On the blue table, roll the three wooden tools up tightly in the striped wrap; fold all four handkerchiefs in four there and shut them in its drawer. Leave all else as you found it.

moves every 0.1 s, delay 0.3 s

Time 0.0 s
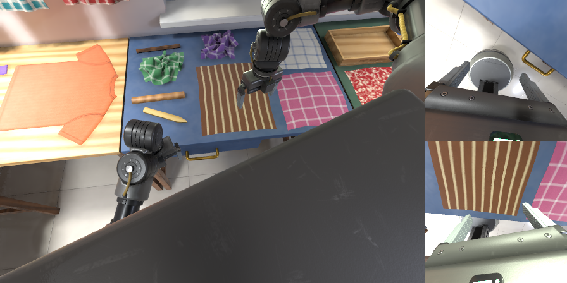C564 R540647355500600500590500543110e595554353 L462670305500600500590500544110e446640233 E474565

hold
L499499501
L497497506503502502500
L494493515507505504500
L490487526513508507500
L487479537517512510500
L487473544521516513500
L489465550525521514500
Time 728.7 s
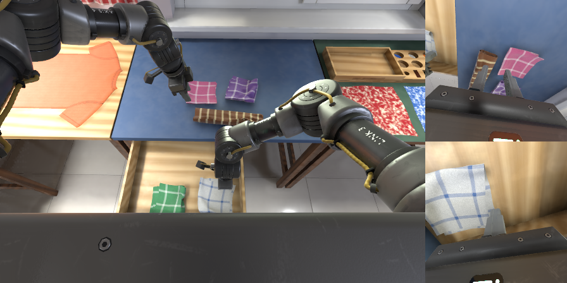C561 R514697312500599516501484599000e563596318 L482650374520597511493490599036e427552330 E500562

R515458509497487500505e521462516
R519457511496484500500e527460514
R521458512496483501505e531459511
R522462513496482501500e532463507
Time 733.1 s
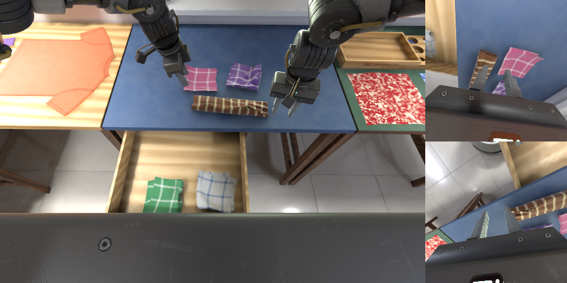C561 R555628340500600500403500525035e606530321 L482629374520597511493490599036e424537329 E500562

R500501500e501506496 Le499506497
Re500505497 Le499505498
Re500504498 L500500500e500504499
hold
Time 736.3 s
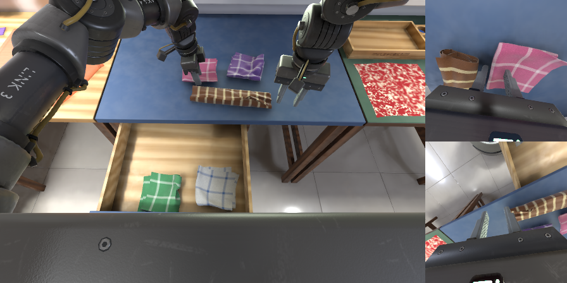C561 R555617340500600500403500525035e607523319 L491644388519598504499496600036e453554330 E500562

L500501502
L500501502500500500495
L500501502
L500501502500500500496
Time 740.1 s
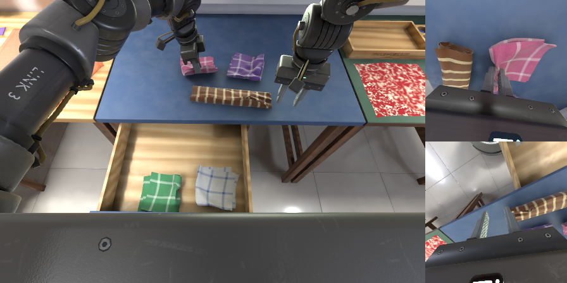C561 R555617340500600500403500525035e607523319 L491636392519598505500495600010e457552329 E500562

hold
hold
hold
hold
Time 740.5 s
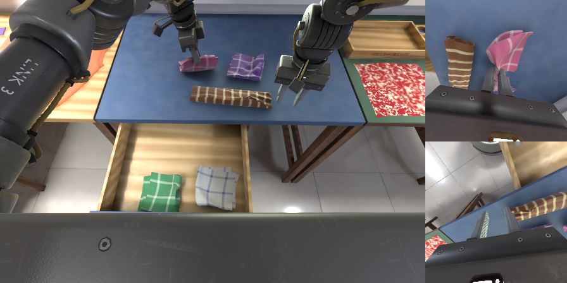C561 R555617340500600500403500525035e607523319 L491627394519598504500496600010e459546329 E500562

R500499504501497499500 L499488499
R499499508501493499500 L499476499500499500500
R498499511501489499500 L498466498500498500500
R498499512502488500500 L498466496500497500500
R498499514502487500500 L498467497500497500500
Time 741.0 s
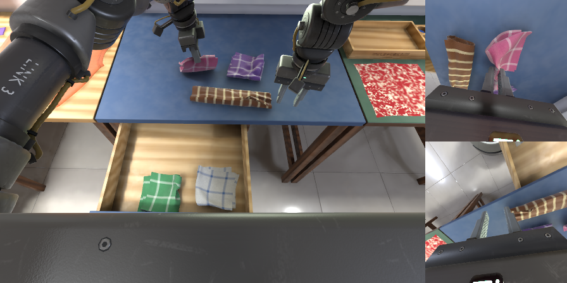C561 R555617340500600500403500524035e607523319 L491626393519598504500496600010e459545329 E500562

R499498515502486500500 L497474495500497500500
R498499515502485499500 L494482492500495500500
R498499516502485499500 L489488488500492500500e472488501
R497499516502485499500 L483491483499489500500e461491501
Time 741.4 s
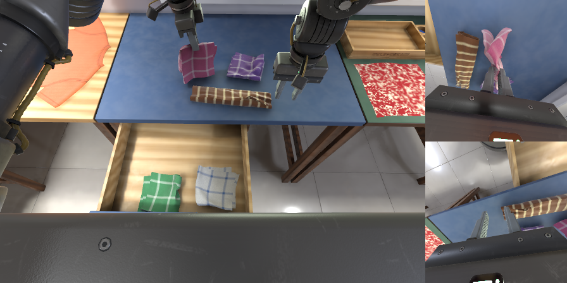C561 R555617345500600502400500508035e605522320 L491612393519598505496495600010e455534328 E500562

R497498516502484500500 L477492478499487500500e449490499
R497498516503484500500 L473493474500484500500
R497499516503485500500 L471494471500483500500
R496500516502486500500 L471495470500483500500
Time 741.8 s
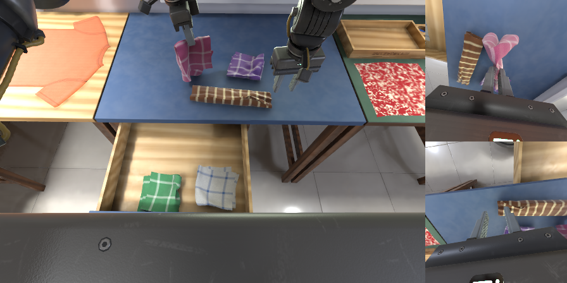C561 R554616351501600504401501488035e602521320 L487606388518598507486495599010e444528328 E500562

R495501517502486500503 L472497471499483500500
R493501518502485501500 L473500472499484500500
R493502518502485501500 L473501473499485500500e464497489
R492502518502485501500 L472502472499484500500e465496487
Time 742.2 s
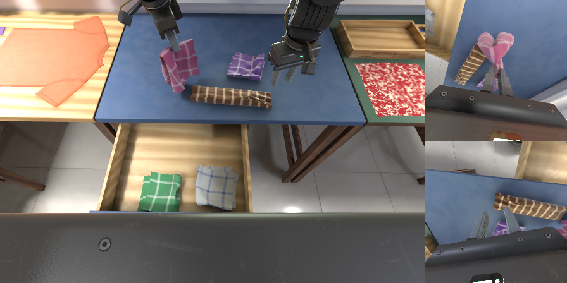C561 R553615358499600508406502467035e600521321 L476604378516598512464495593010e422525327 E500562

R490503517502485501500 L472502472499484500504e467495486
R490503518502485501500 L471503472500484500500e470493485
R489503519502485501500 L471503471500484500500e471491484
R489504518502485501500 L472505471499484500500
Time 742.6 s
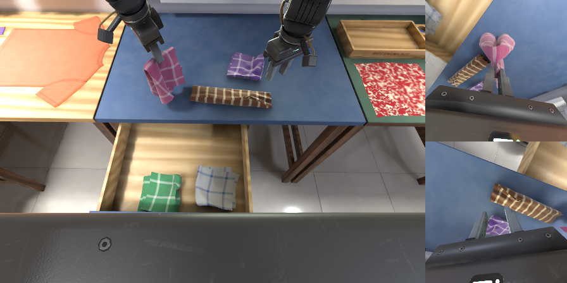C561 R550616365496599509414502448038e596522323 L465604367514598515444495583010e407524322 E500562

R489504517502485501500 L473505471499484500504
R490505517502486501500 L476506472499484500504
R490505516502486501503 L479506473500484500504
R491505515502487501500 L481507472500483501500e485493488
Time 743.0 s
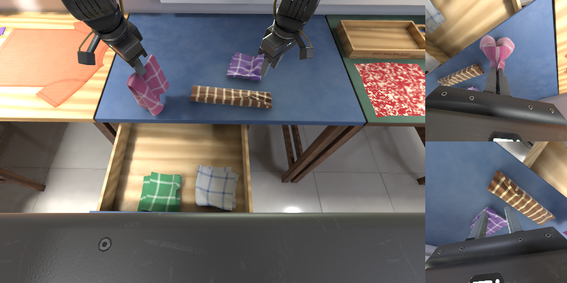C561 R546618372493599511427502432038e591524325 L454605356510598517427495568004e395522316 E500562

R491505514502488501500 L482509471500483501500e490490489
R492506514502488501500 L483511470499483501500e491496492
R492507513501488501500 L484515469499482500500e489504494
R492509513501488500500 L485518471500482500500e492507497
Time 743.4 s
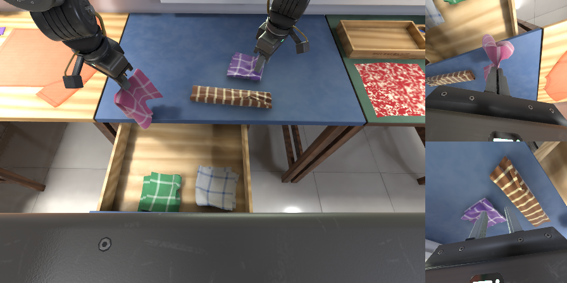C561 R542620378490599511442503419041e586526326 L445608344506598519414495550002e386523311 E500562

R491511512501489501500e488516505 L487519474500484500500
R492512512501489501500e489519505 L490519479500486501500
R494513511501489501500 L492519484500487501500
R494513511501490501500 L495520489500490501500
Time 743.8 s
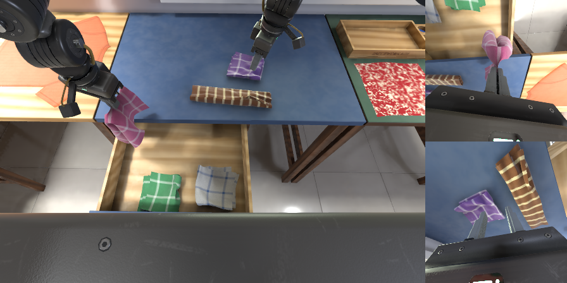C561 R538622384487599511456504410041e580529328 L438613333501598520404495528002e383523308 E500562

R493513510501490501500 L497521493499491501500
R493512509501491501500 L498522495500493501500
R495511508500492500500 L499522496500493501500
R496509507500494500500e487515502 L499520497500495501500
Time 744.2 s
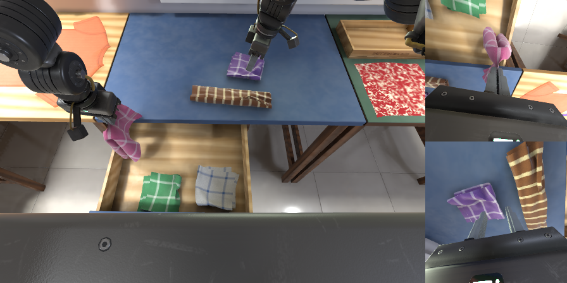C561 R535628388484598509470504405041e575536330 L435621326497598520401494511002e383527310 E500562

R496507505500495500500e491513502 L499515498500496500500
Re496506501 L499508499
L500503499
hold
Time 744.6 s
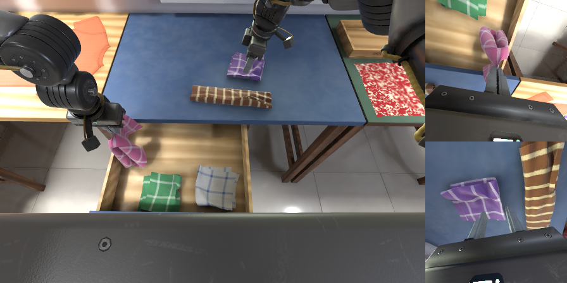C561 R533632392482598508480504402041e569541331 L434630324493598519400493501002e386533313 E500562

hold
hold
hold
hold
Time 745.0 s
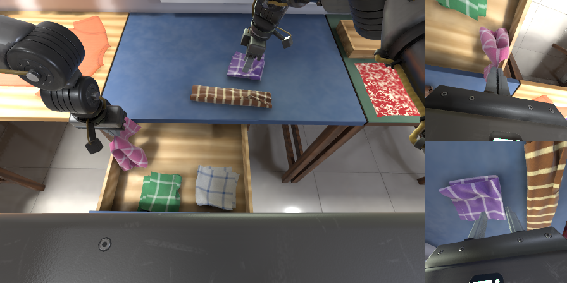C561 R533633392482598507483504402041e568542331 L434632324493598519400493500002e386535314 E500562

hold
hold
hold
hold
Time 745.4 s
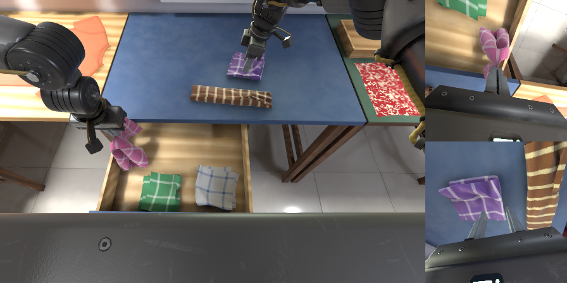C561 R533633392482598507483504402041e568542331 L434632324493598519400493500002e386535314 E500562

hold
hold
R501506499500500500503
R501512499
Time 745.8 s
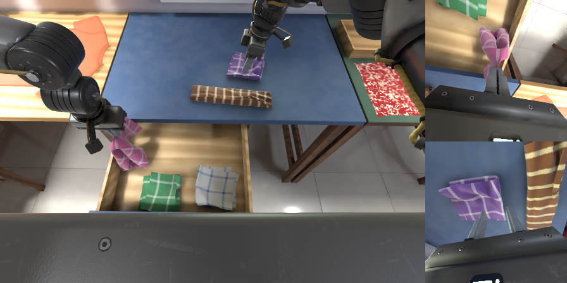C561 R533633392482598507483504402041e568542331 L434632324493598519400493500002e386535314 E500562

R501517499
R501517499
R501516499
R501514499
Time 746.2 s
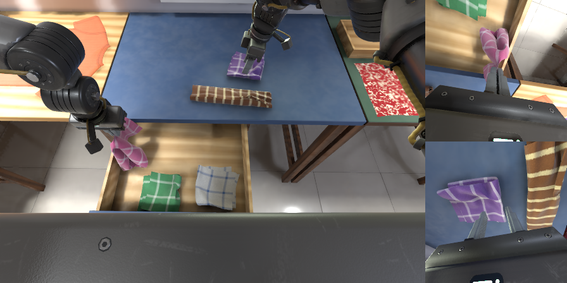C561 R533635392482598507483504402044e568544331 L434632324493598519400493500002e386535314 E500562

R500511500
R500510499501500500503e502511499
R500507500e501510501
R501505500e501508499
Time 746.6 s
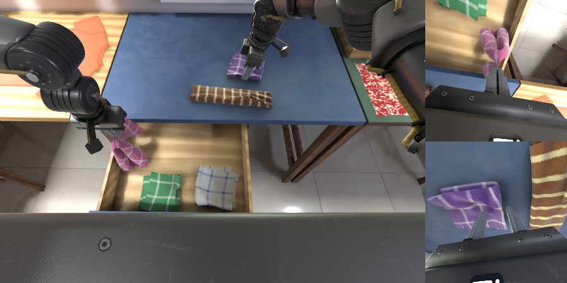C561 R533641392482598507483504402044e568548331 L434632324493598519400493500002e386535314 E500562

R500502501500500500495
R500501501500500500490
R500501502
R501501503500500500490
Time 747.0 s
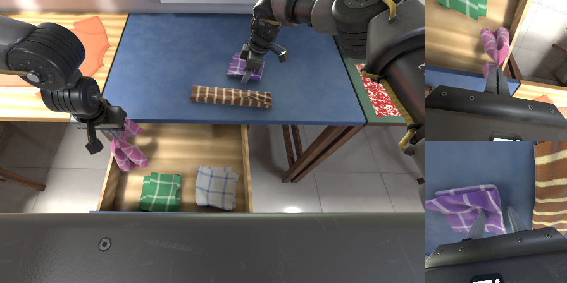C561 R533645392482598508483505402047e568552331 L434632324493598519400493500002e386535314 E500562

R501501503
R500501502500500500495
R500501502
R500501502500500500496
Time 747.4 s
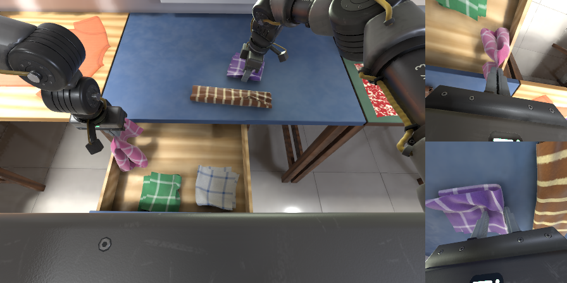C561 R533645393482598508483505402033e567553331 L434632324493598519400493500002e386535314 E500562

R500501503
R500501502500500500495
R500501502
R501501502500500500495
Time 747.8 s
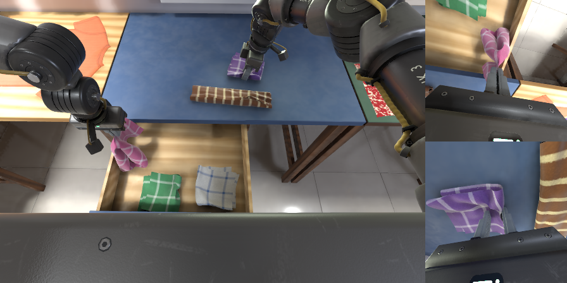C561 R534645394482598508483505402025e565553331 L434632324493598519400493500002e386535314 E500562

R501501503
R501501503499500500496
hold
R501501502500500500494
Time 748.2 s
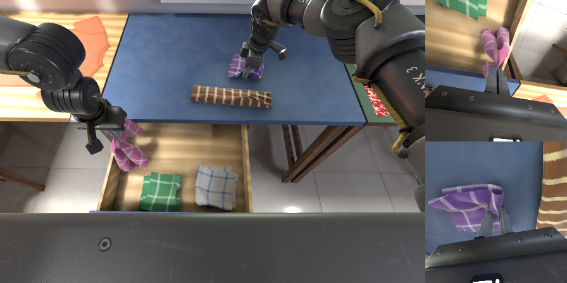C561 R534645395482598508483505402015e564554331 L434632324493598519400493500002e386535314 E500562

R501501503500500500494
R501501504
hold
hold
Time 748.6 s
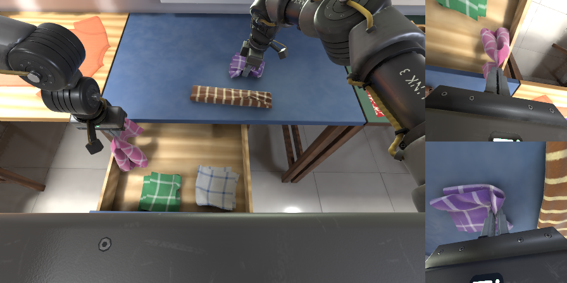C561 R534645395482598508483505402004e562555331 L434632324493598519400493500002e386535314 E500562

R500500500
hold
R500499500
R500498500
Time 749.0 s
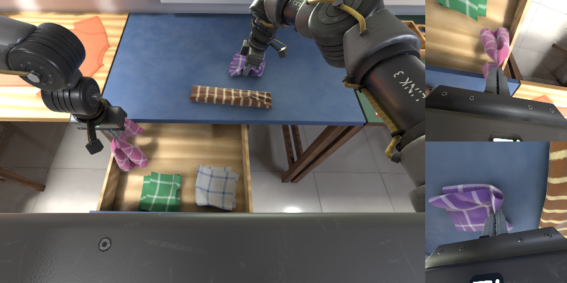C561 R534645396482598507483504402003e560556330 L434632324493598519400493500002e386535314 E500562

hold
hold
hold
R500494501
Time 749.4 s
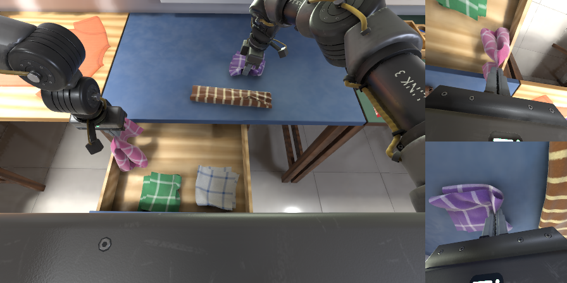C561 R534644396482598507483504402003e561556330 L434632324493598519400493500002e386535314 E500562

R500488501
R501482501
R501481501
R501477502
